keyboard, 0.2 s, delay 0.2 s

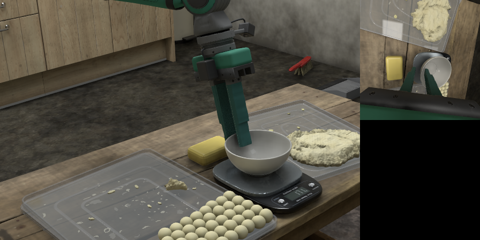R 85 499 1016, 18 95 -27, 53 -32 -79, 30. Camera 567, -2 41 91, 100 5 0

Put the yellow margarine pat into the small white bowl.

> a12 r29 w16 i3 q1 j2 z40
